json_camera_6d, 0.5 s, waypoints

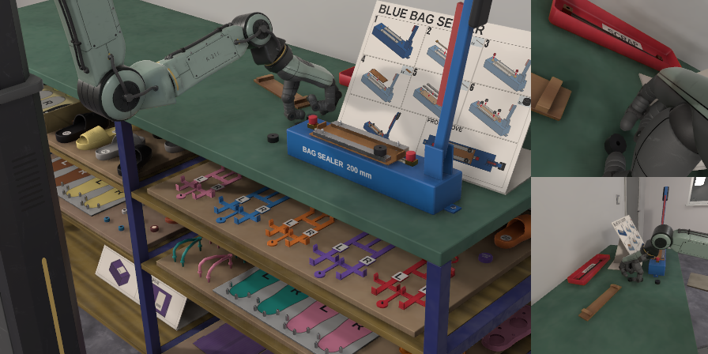R 105 -130 1954, 10 88 47, 96 -21 19, 18, tips 22 30 129, 23 82 131, 8 53 89, -13 48 80. Base. Camera 795, -5 -89 -46
{"arm": {"position": [0.105, -0.130, 1.954], "rotation": [-0.262, -0.433, 0.862, 0.960, -0.206, 0.189], "gripper": 0.018, "thumb": [0.022, 0.030, 0.129], "index": [0.023, 0.082, 0.131], "middle": [0.008, 0.053, 0.089], "ring": [-0.013, 0.048, 0.080]}, "base": [0.000, 0.000, 0.000]}

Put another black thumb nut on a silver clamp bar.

{"arm": {"position": [0.106, -0.120, 1.959], "rotation": [-0.263, -0.434, 0.862, 0.960, -0.207, 0.188], "gripper": 0.011, "thumb": [0.022, 0.035, 0.129], "index": [0.023, 0.076, 0.131], "middle": [0.008, 0.053, 0.089], "ring": [-0.013, 0.049, 0.079]}, "base": [0.000, 0.000, 0.000]}
